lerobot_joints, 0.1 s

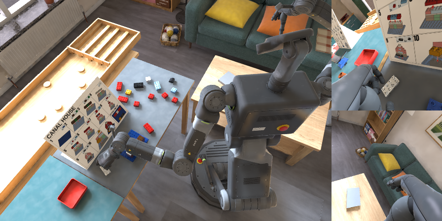R joints 100 47 -65 114 -106 101 -119, 452 -182 422, 0 0 -100, 100 0 0, 96, tips 15 -12 123, 21 106 124, 4 106 125, -13 107 122, -28 104 102. L joints -36 21 81 93 17 -76 44, -88 741 54, 1 -1 -100, 37 -93 1, 26, tips 17 -18 107, 16 -76 108, 6 -43 74, -10 -40 66, -21 -39 60. Torso joints 314. Base. Camera -509 416 1207, 53 1 -85, -5 -100 -4
{"right_j1.pos": 100.2, "right_j2.pos": 46.9, "right_j3.pos": -64.9, "right_j4.pos": 113.6, "right_j5.pos": -106.0, "right_j6.pos": 100.5, "right_j7.pos": -118.9, "right_grip.pos": 100, "right_thumb_x.pos": 14.9, "right_thumb_y.pos": -12.0, "right_thumb_z.pos": 123.1, "right_index_x.pos": 21.1, "right_index_y.pos": 105.6, "right_index_z.pos": 124.2, "right_middle_x.pos": 3.9, "right_middle_y.pos": 106.3, "right_middle_z.pos": 125.3, "right_ring_x.pos": -12.5, "right_ring_y.pos": 106.7, "right_ring_z.pos": 121.6, "right_little_x.pos": -28.1, "right_little_y.pos": 104.4, "right_little_z.pos": 102.2, "left_j1.pos": -36.2, "left_j2.pos": 20.8, "left_j3.pos": 81.3, "left_j4.pos": 93.4, "left_j5.pos": 16.7, "left_j6.pos": -76.3, "left_j7.pos": 43.7, "left_grip.pos": 27, "left_thumb_x.pos": 16.6, "left_thumb_y.pos": -18.3, "left_thumb_z.pos": 106.9, "left_index_x.pos": 16.3, "left_index_y.pos": -75.6, "left_index_z.pos": 107.9, "left_middle_x.pos": 6.1, "left_middle_y.pos": -43.2, "left_middle_z.pos": 74.3, "left_ring_x.pos": -9.7, "left_ring_y.pos": -40.0, "left_ring_z.pos": 66.2, "left_little_x.pos": -21.3, "left_little_y.pos": -39.0, "left_little_z.pos": 59.7, "t1.pos": 314.1, "forward.pos": 0.0, "left.pos": 0.0, "turn_left.pos": 0.0}

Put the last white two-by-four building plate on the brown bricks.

{"right_j1.pos": 100.2, "right_j2.pos": 46.9, "right_j3.pos": -64.9, "right_j4.pos": 113.7, "right_j5.pos": -106.0, "right_j6.pos": 100.5, "right_j7.pos": -118.9, "right_grip.pos": 100, "right_thumb_x.pos": 14.9, "right_thumb_y.pos": -12.0, "right_thumb_z.pos": 123.1, "right_index_x.pos": 21.1, "right_index_y.pos": 105.6, "right_index_z.pos": 124.3, "right_middle_x.pos": 3.9, "right_middle_y.pos": 106.3, "right_middle_z.pos": 125.3, "right_ring_x.pos": -12.6, "right_ring_y.pos": 106.7, "right_ring_z.pos": 121.6, "right_little_x.pos": -28.2, "right_little_y.pos": 104.3, "right_little_z.pos": 102.2, "left_j1.pos": -32.3, "left_j2.pos": 25.6, "left_j3.pos": 81.2, "left_j4.pos": 84.0, "left_j5.pos": 8.8, "left_j6.pos": -77.7, "left_j7.pos": 52.2, "left_grip.pos": 28, "left_thumb_x.pos": 16.5, "left_thumb_y.pos": -18.3, "left_thumb_z.pos": 106.8, "left_index_x.pos": 16.7, "left_index_y.pos": -76.4, "left_index_z.pos": 107.8, "left_middle_x.pos": 5.7, "left_middle_y.pos": -43.3, "left_middle_z.pos": 73.7, "left_ring_x.pos": -9.7, "left_ring_y.pos": -40.0, "left_ring_z.pos": 66.3, "left_little_x.pos": -21.0, "left_little_y.pos": -39.0, "left_little_z.pos": 60.0, "t1.pos": 314.1, "forward.pos": 0.0, "left.pos": 0.0, "turn_left.pos": 0.0}
